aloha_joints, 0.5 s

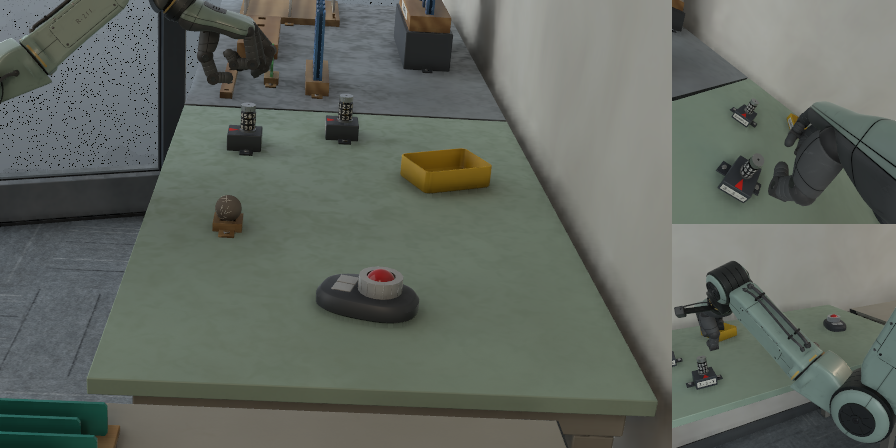R joints -8 14 113 -23 -79 22, 682 17 879, 25 -10 -96, 91 -33 27, 17, tips 22 31 129, 23 81 130, 8 52 89, -13 48 80. Torso joints 564. Camera 83 -1817 1416, 37 85 -38, 93 -37 6
[-0.142, 0.245, 1.970, -0.394, -1.379, 0.392, 0.15, 0.022, 0.031, 0.129, 0.023, 0.081, 0.130, 0.008, 0.052, 0.089, -0.013, 0.048, 0.080, 0.564]

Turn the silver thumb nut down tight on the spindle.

[0.055, 0.052, 2.073, 0.078, -0.963, -0.072, 0.15, 0.022, 0.030, 0.128, 0.023, 0.082, 0.130, 0.008, 0.052, 0.089, -0.013, 0.048, 0.080, 0.564]
